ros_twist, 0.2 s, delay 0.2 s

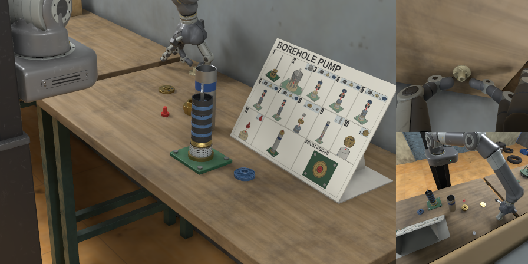R 761 336 26, 20 4 -98, -20 98 0, 30, tips 0 -28 158, 30 125 157, 0 25 160, -30 125 157. Base. Camera -523 -1358 806, 55 71 -44, 80 -60 2

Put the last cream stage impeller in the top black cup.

twist: {linear: {x: 0.004, y: 0.000, z: -0.007}, angular: {x: 0.00, y: 0.00, z: 0.00}}
gripper: {position: 0.019}
thumb: {thumb_x: 0.000, thumb_y: 0.009, thumb_z: 0.003}
index: {index_x: 0.000, index_y: 0.000, index_z: 0.000}
middle: {middle_x: 0.000, middle_y: -0.014, middle_z: 0.000}
ring: {ring_x: 0.000, ring_y: 0.000, ring_z: 0.000}
cmd_vel: {linear: {x: 0.000, y: 0.000}, angular: {z: 0.00}}
